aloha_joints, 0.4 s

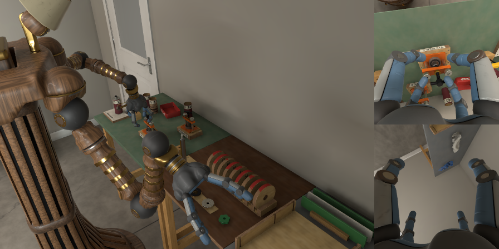R joints 52 31 15 132 -4 -107 -16, 368 -833 431, 37 -73 -57, 39 -44 81, 195, tips 0 -110 179, 109 0 179, 0 109 179, -109 0 179. L joints 70 81 -110 135 58 -88 24, 500 319 152, 15 15 -98, -71 70 0, 80, tips 0 50 179, 50 0 179, 0 -50 179, -44 -1 178. Torso joints 424. Base. Camera 15 -1404 1131, 36 78 -51, 89 -46 -7
[1.220, 1.410, -1.920, 2.355, 1.012, -1.530, 0.422, 0.41, 0.000, 0.050, 0.179, 0.050, 0.000, 0.179, 0.000, -0.050, 0.179, -0.044, -0.001, 0.178, 0.900, 0.535, 0.259, 2.306, -0.064, -1.860, -0.288, 1.00, 0.000, -0.110, 0.179, 0.109, 0.000, 0.179, 0.000, 0.109, 0.179, -0.109, 0.000, 0.179, 0.424, 0.000, 0.000, 0.000]

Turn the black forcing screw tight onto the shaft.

[1.145, 1.385, -1.871, 2.261, 1.053, -1.568, 0.512, 0.41, 0.000, 0.049, 0.179, 0.050, 0.000, 0.179, 0.000, -0.051, 0.179, -0.051, 0.002, 0.179, 0.900, 0.534, 0.260, 2.307, -0.062, -1.860, -0.288, 1.00, 0.000, -0.110, 0.179, 0.109, 0.000, 0.179, 0.000, 0.109, 0.179, -0.109, 0.000, 0.179, 0.424, 0.000, 0.000, 0.000]
